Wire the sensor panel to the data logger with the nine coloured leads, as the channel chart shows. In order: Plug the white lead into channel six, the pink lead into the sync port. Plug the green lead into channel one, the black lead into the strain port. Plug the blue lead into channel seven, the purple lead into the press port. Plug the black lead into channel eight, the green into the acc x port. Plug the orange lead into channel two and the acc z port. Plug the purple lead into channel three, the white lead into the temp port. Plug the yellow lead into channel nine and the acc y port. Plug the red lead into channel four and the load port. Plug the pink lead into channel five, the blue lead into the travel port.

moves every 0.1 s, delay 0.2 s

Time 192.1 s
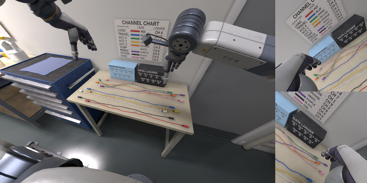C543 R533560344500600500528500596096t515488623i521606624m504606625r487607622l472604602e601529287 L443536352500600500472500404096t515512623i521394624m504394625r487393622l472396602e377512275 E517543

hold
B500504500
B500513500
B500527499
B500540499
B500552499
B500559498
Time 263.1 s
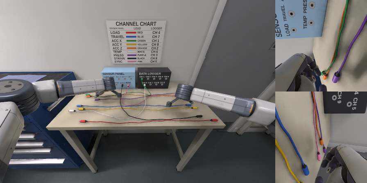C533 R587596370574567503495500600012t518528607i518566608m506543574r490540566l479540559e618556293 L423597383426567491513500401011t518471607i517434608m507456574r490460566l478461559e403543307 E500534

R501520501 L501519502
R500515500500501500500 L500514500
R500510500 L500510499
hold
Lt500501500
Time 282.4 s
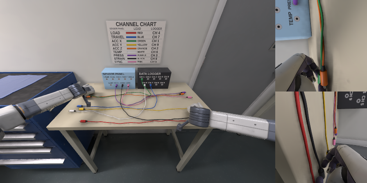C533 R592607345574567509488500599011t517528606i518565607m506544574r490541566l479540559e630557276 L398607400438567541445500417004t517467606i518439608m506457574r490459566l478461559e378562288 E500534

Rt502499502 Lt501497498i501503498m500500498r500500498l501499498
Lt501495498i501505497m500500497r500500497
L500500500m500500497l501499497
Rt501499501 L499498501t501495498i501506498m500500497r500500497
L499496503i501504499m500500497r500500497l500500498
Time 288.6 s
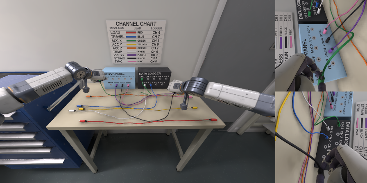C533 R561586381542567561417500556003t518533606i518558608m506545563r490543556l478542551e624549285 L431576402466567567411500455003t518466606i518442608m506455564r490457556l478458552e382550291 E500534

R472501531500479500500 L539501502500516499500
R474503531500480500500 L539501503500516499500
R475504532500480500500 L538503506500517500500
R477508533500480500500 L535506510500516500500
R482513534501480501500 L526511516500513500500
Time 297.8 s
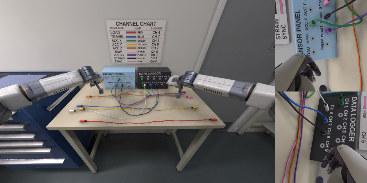C533 R572589404550568554427500568011t517528606i517566608m506543574r490540566l479539560e613544296 L420582397435567536452500412012t518472607i517434608m506456574r490460566l479461559e386547296 E500534

R524508499500516500500e497500503 L477520496500479500500
R523510500500516500500 L478520496500480500500
R521509500500514500500 L480518496500482500500
R516508500500511499500 L484516497500486501500
R511504500500507499500 L490510498500490501500
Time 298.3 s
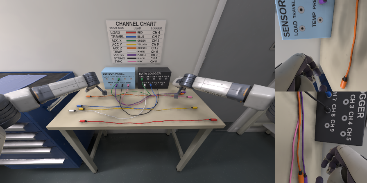C533 R584593403563567539448500585011t517528606i517566608m506543574r490540566l479539560e612545297 L408591394427567512484500401012t518472607i517434608m506456574r490460566l479461559e389551298 E500534

R505502500500504500500
hold
hold
hold
R501510501497495498500 L500511501e502501502
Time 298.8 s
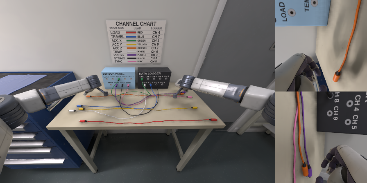C533 R589595403567567531458500591011t517528606i517566608m506543574r490540566l479539560e611546298 L403595392426567500499500400012t518472607i517434608m506456574r490460566l479461559e391553300 E500534

R501520501494490496500 L501522502
R502525501493489496500 L501526502
R501521501494492497500 L501521501
R501516500 L500515500
R500511500 L499511500
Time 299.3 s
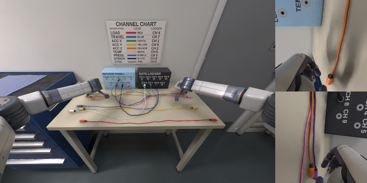C533 R589602404567567534449507586011t517528606i517566608m506543574r490540566l479539560e611548298 L404602393425567501499500400012t518472607i517434608m506456574r490460566l479461559e392556301 E500534

R500506500 L499507500
L500503500
hold
hold
hold
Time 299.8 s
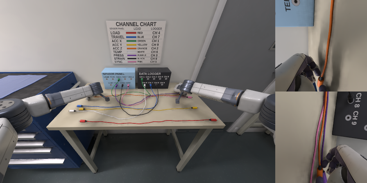C533 R590606404566567534447510584011t517528606i517565608m506543574r490540566l479539560e611550299 L404607393425567501499500400011t517472606i517434608m506456574r490460566l479461559e392558301 E500534

Rt500505500i500495500 Lt501500500
R501503500
hold
R502503500i500495500
Rt501497500i501495500 Li500501500
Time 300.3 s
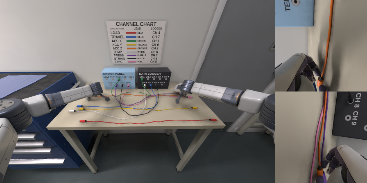C533 R590606404566567534447510584007t517531607i518563608m506543574r490540566l479539560e611550299 L404607393426567501499500400011t517472606i517434608m506456574r490460566l479461559e392558301 E500534

Rt500499499i500498499
Rt501503498i501496498m500500498r500500498l500500498
Rt501506498i501496498m500500497r500500497l501500497 Lt501500501
Rt501506498i501495498m500500497
R501501500t501506498i501494498m500500497r500500497l501501497
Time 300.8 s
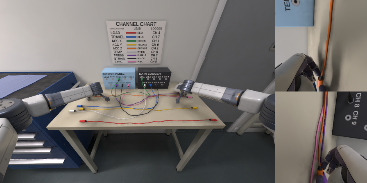C533 R590606404566567534447510584005t517531606i518559607m506543574r490540566l478539559e611550299 L404607393425567501499500400011t517472606i517434608m506456574r490460566l479461559e392558301 E500534

R500498500m500500497r500500497 Lt502501501
R500493497m500500497l500500498
R500487487t501506497i501495498m500500497r500500497l500500498
R501483475m500500497l500500498
R501488464t501505497m500500497r500501497l500501498e522492477
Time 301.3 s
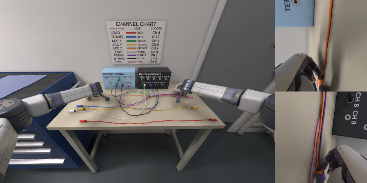C533 R590605403566567534447510584002t518533606i519557607m507543569r490540561l479540555e611549298 L404607393425567501499500400011t517472607i517435608m506456574r490460566l479461559e392558301 E500534

R501496460t501506497m500500497l500501498e522496476 Lt502500500
R500508466r500501498l500501498e518499479
R500515475m500501498e513505485
R500517487r499501499l500501499e505506495
R500512495t500505497r499501499
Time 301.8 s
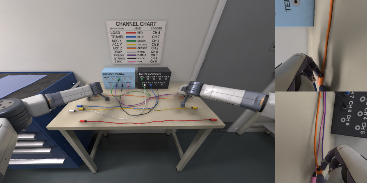C533 R590601388566567534447510584002t518534606i519558607m507543564r491541558l479541552e621547288 L404606393425567501499500400011t517472606i517435608m506456574r490460566l479461559e392558301 E500534

R500506500t500503498i500497499r499502499
Rt500502499i500498499m500500501r500501501l500500501
Ri500497499m500500502l501499502
Rt501503499
Rt501504498i501496498l501500500
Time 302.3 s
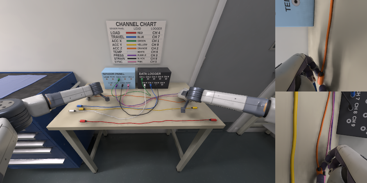C533 R590606384566567534447510584002t517534606i518558607m507544563r490543556l478542551e623549287 L404607393426567501499500400011t518471606i517435608m506456574r490460566l479461559e392558301 E500534

Rt500502499i500498499 Lt501501501
Rt500500499i500500499m500500499l499500499
Rt500498500i500502500
R500501501t500495501i499504500
Rt500493501i499507501m500499502r500499502l501500501
Rt500495500i499507500m500499506r500500503l501500503
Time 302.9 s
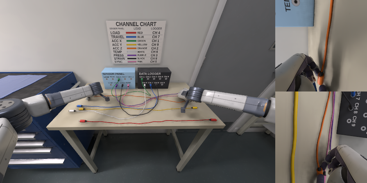C533 R590606384566567534447510584003t517533606i518558607m507544564r490543558l478541552e623549287 L404607393426567501499500400011t517472606i517435608m506456574r490460566l479461559e392558301 E500534

Rt500499499i499504500m500499507r500498506l501499503
Rt501501500i500501500m500500506l501497504
Rm500500505l501498503
Rr500500502l501499503
R500501500503501501500r500500502l500500502
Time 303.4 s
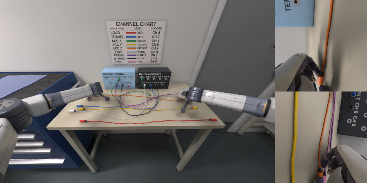C533 R590606384566567534447510584012t517528606i517566607m507543571r490541563l479540555e622549287 L404607393426567501499500400011t517472606i517435608m506456574r490460566l479461559e392558301 E500534

R499504499507503504500
R499505498509504505500l500500501
Rl500501501
hold
hold
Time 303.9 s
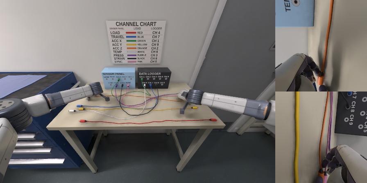C533 R590607384565567537449502586011t517528607i518566608m507543574r490540566l479538558e624551286 L404607393426567501499500400011t517472606i517435608m506456574r490460566l479461559e392558301 E500534

R500502501t501505500i501495500 Lt501495500i501505500
R501502501 L499501500t500495500
hold
Ri500495500 Li500505500
hold
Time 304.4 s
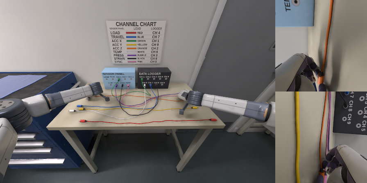C533 R590607384564567538450500586005t517532606i518562608m507543574r490540566l479539559e624551286 L404607393426567501499500400005t517468606i518439608m506456574r490460566l479461559e392558301 E500534

Rt500499500i499500500 Li500502500
Rt501501499i501498499m500500499 Lt501499498i501502498
R501502500t501504497i501495497m500500497r500500497l500500497 Lt501495497i501505497m500500497r500500497l500500497
R501501500t501507496i501492496l501500497 L500500501t501493496i501508496
R501500500m500500497r500500497 L500498501t501495498i501506498m500500497r500500497l501500497
